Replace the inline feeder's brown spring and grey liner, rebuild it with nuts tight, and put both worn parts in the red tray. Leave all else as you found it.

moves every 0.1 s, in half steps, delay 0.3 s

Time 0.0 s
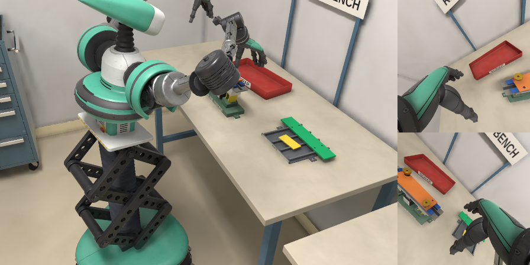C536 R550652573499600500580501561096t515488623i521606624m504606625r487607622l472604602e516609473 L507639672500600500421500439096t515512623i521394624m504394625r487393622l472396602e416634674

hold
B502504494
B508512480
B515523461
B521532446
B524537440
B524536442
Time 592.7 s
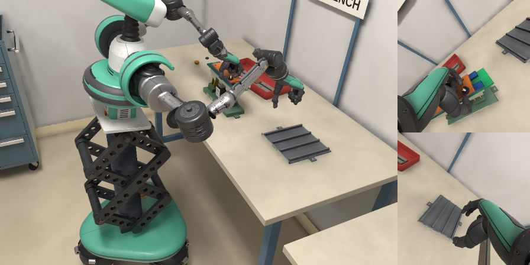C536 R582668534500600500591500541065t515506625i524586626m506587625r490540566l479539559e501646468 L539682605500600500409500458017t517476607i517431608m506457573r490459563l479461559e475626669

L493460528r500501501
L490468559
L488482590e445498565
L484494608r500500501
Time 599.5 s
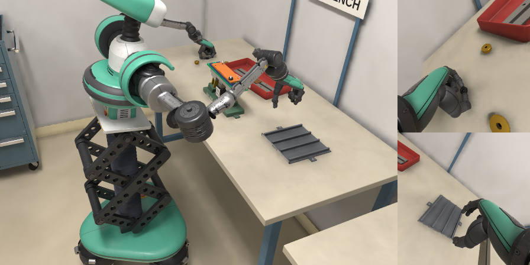C536 R582668534500600500591500541065t515506625i524586626m506587625r490540566l479539559e501646468 L517725747500600500409500459007t518469606i518439607m506457571r490460563l479461557e421653704

hold
Lm500500497r500499498l500499498
hold
hold
L500486500m500499499r500499499
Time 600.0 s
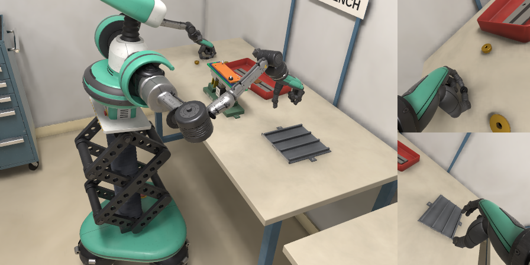C536 R582668534500600500591500541065t515506625i524586626m506587625r490540566l479539559e501646468 L517725747500600500409500459006t518469606i518438607m506457567r490460560l479460554e421653704

L500470500
L501450497502500499500
L501438491
L502420471
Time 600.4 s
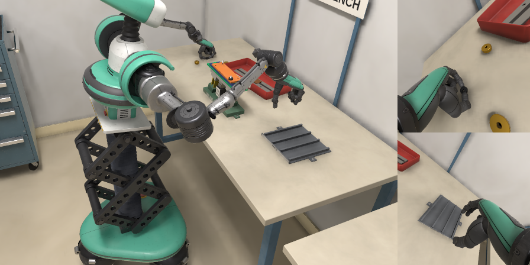C536 R582668534500600500591500541065t515506625i524586626m506587625r490540566l479539559e501646468 L516725747500600500409500459006t518469606i518438608m506456565r490459558l479459553e421653704

L505410451
L507410433
L510420422
L512430412
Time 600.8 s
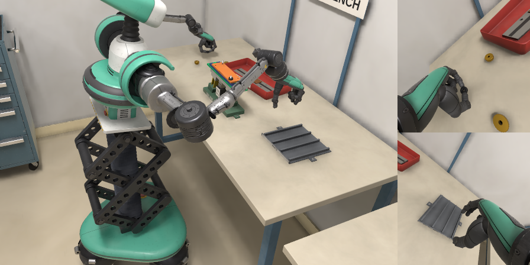C536 R582668534500600500591500541065t515506625i524586626m506587625r490540566l479539559e501646468 L517712745500600501409500459007t518469606i518438608m506456565r490458558l479459553e418650704

L512438406e496480500
L513444402e502478499
L514448399
L515454396
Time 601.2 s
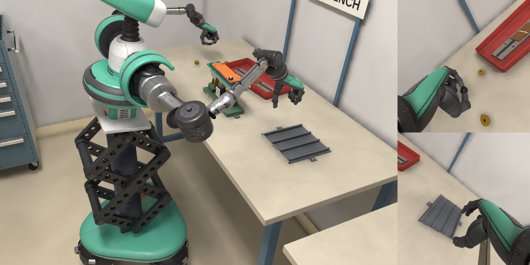C536 R582668534500600500591500541065t515506625i524586626m506587625r490540566l479539559e501646468 L519695729500600501409501459007t518469606i518438608m506456565r490458558l479459553e414646704

L514456395
L514462395
L516464392
L516468392e547472495
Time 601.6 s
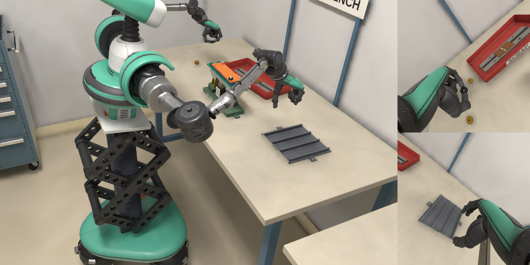C536 R582668534500600500591500541065t515506625i524586626m506587625r490540566l479539559e501646468 L522684708501600501409501459007t518469606i518438608m506456565r490458558l479459553e415642704

L515470390
L515474390
L515476390
L517480389501500502500
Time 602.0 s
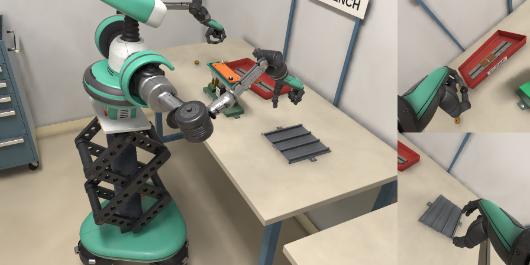C536 R582668534500600500591500541065t515506625i524586626m506587625r490540566l479539559e501646468 L526677686501600500409501459007t518469606i518438608m506456565r490458558l479459553e423638703

L515486390e573468471
L516496392e571470467
L514508399e567480467
L509522431
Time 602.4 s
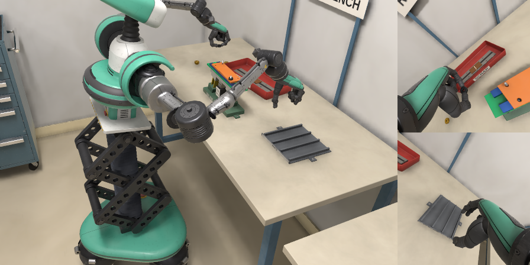C536 R582668534500600500591500541065t515506625i524586626m506587625r490540566l479539559e501646468 L529672663500600501409500459007t518469606i518438608m506456565r490458558l479459553e435633700

L504530464
L502526489
L499518498
L498508501
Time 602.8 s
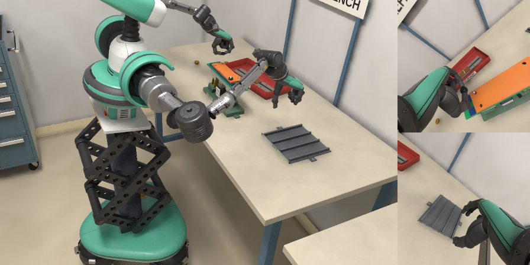C536 R582668534500600500591500541065t515506625i524586626m506587625r490540566l479539559e501646468 L532673644499600501409500459007t518469606i518438608m506456565r490458558l479459553e449629694

hold
hold
Lt499499499
hold
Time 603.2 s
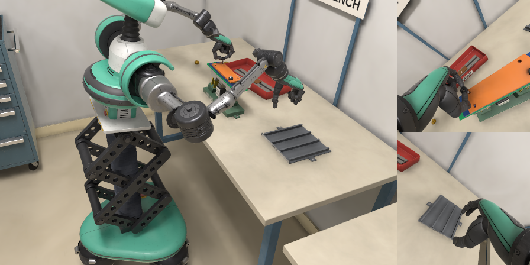C536 R582668534500600500591500541065t515506625i524586626m506587625r490540566l479539559e501646468 L532677642499600501409500459007t518469606i518438608m506456565r490458558l479459553e450631694

hold
L500500500499500498500
L500504500
L500506500
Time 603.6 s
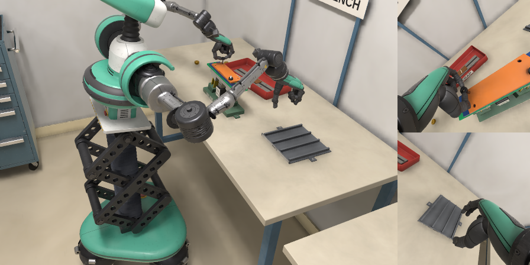C536 R582668534500600500591500541065t515506625i524586626m506587625r490540566l479539559e501646468 L532677642499600501409500459007t517469606i518438608m506456565r490458558l479459553e450631694

L501508502
L500508500
L500508500
L500508500
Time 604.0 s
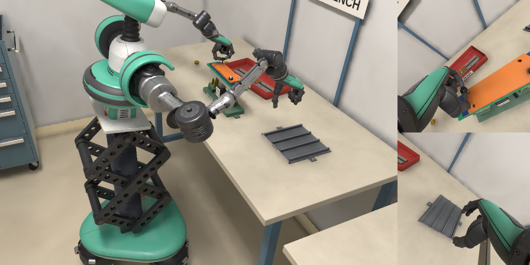C536 R582668534500600500591500541065t515506625i524586626m506587625r490540566l479539559e501646468 L532678642500600500409500459007t517469606i518438608m506456565r490458558l479459553e450631694

L500508500
L500510500
L500510500
L500510500
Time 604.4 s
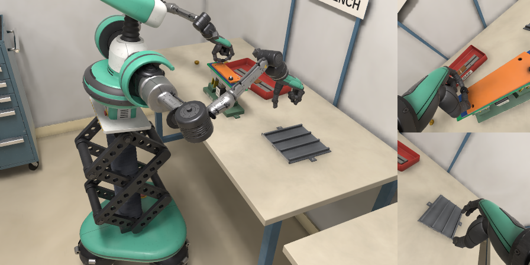C536 R582668534500600500591500541065t515506625i524586626m506587625r490540566l479539559e501646468 L532680642500600500409500459007t517469606i518439608m506456565r490458558l479459553e450632694

L500510500
L500512500
L500512500
L500506500
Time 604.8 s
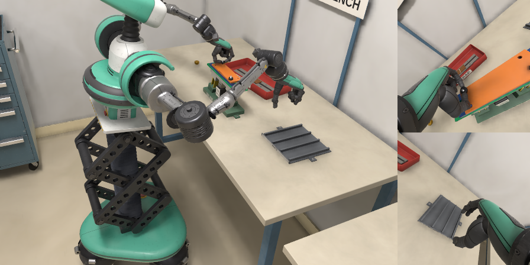C536 R582668534500600500591500541065t515506625i524586626m506587625r490540566l479539559e501646468 L532682642500600500409500460007t517469606i518439608m506456565r490458558l479459553e450633694

L500500500
hold
hold
hold
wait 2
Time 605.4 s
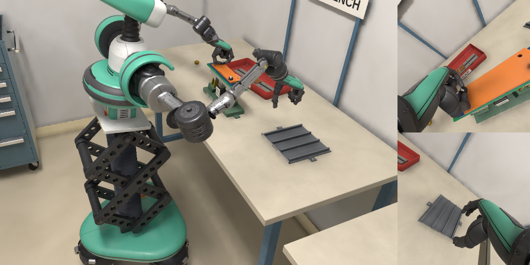C536 R582668534500600500591500541065t515506625i524586626m506587625r490540566l479539559e501646468 L532683642500600500409500459007t517469606i518439608m506456565r490458558l479459553e450633694

hold
L500498500t500499500i500501500
Lt500501500i500499500
Lt500502500i500499500
Lt500503500i500498500
Lt500503500i500498500
Lt499506500i499494499m500500502r500500501l500500501
Lt500504500i499494500m500501505r500501504l500501504
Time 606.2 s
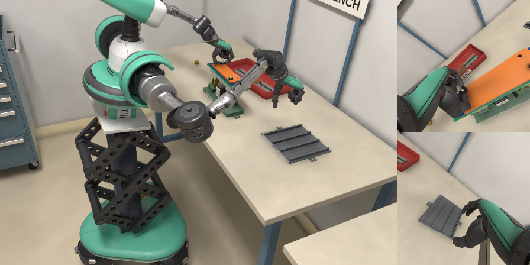C536 R582668534500600500591500541065t515506625i524586626m506587625r490540566l479539559e501646468 L532683642500600500409500459009t517470606i518437608m506456565r490458558l479459553e450633694

Lt500502500i499496500m500500506r500501504
Lm500500506r500500504l500500503
Lm500500505r499500503l500500502
L498498501
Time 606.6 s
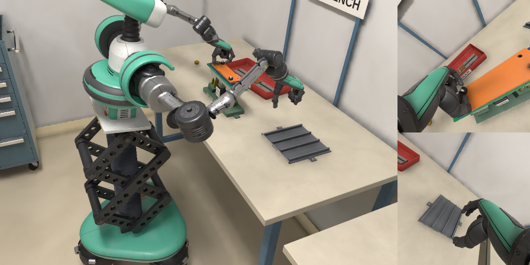C536 R582668534500600500591500541065t515506625i524586626m506587625r490540566l479539559e501646468 L533683642500600500409500459017t517476606i518432607m506456567r490459559l478460554e450633694

L498494501r500500502l500500502
L500482500r500500502
L501470502l501500501
L501462515500496500500r500501501
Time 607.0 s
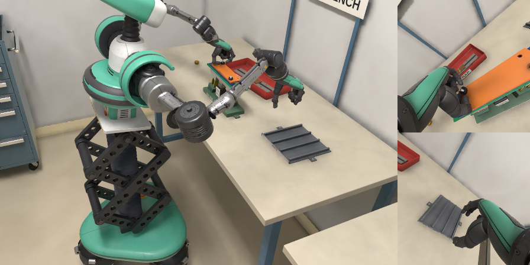C536 R582668534500600500591500541065t515506625i524586626m506587625r490540566l479539559e501646468 L532683642500600500409500459017t517476606i517431608m506456574r490459564l478460558e450633694

L504460533500492500500l501501501
L509468565500484500500
L513484593498478501500
L517498609498476501500e468508518
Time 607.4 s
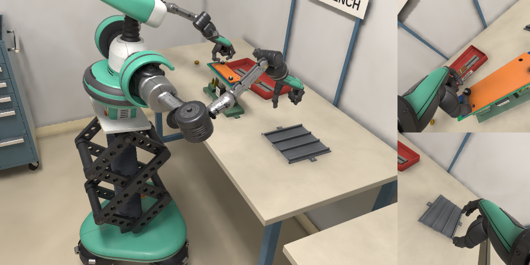C536 R582668534500600500591500541065t515506625i524586626m506587625r490540566l479539559e501646468 L533678643500600500409500459017t517476606i517431608m506456574r490459566l479460559e450632694

L517508611500474500500e473508514
L517514611502474499500e478508510
L517520609502474499500
L517524609500474500500
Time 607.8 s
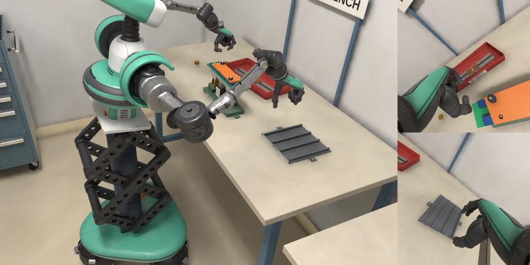C536 R582668534500600500591500541065t515506625i524586626m506587625r490540566l479539559e501646468 L535674660500600499415499447017t517476606i517431608m506456574r490460566l479461560e444632697

L515530610499474498500
L516532607499474498500
L515536605502474499500e504512500
L516542601502476499500e512512498
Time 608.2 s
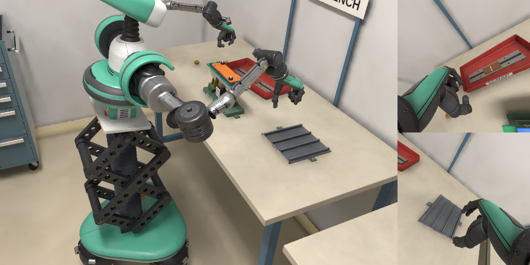C536 R582668534500600500591500541065t515506625i524586626m506587625r490540566l479539559e501646468 L538678683500600500427499432017t517476606i517431608m506456574r490460566l479461560e441635699

L515546599502476499500e516516496
L516556594500478500500e523520494
L513566589500478500500
L512574574501482497500
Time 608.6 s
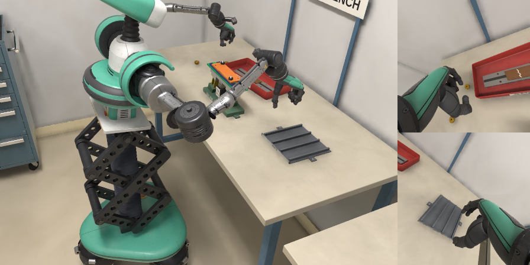C536 R582668534500600500591500541065t515506625i524586626m506587625r490540566l479539559e501646468 L541686705500600499440499420017t517476606i517431608m506456574r490460566l479461560e442638699

L511582558501486497500
L507570531502492499500
L502552512
L502532499
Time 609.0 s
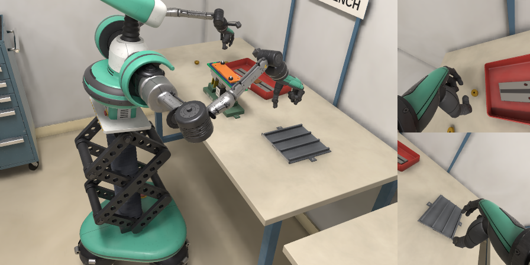C536 R582668534500600500591500541065t515506625i524586626m506587625r490540566l479539559e501646468 L544699724500600499453499412017t517476606i517431608m506456574r490460566l479461560e447643698

L500518500
hold
L500502500
hold
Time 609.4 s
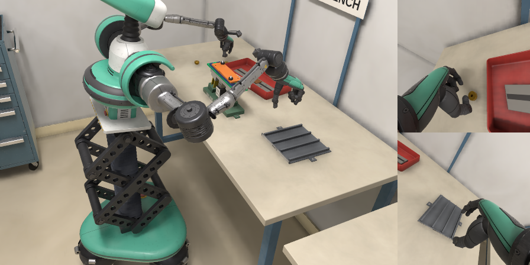C536 R582668534500600500591500541065t515506625i524586626m506587625r490540566l479539559e501646468 L544711728500600500456500410017t517476606i517431608m506456574r490460566l479461560e449649697

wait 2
Lt500501501i500499502m500500501
Lt501506509i500491511m499499512
Lt501518517i501478517m498487534
Lt500529516i503469513m499459547
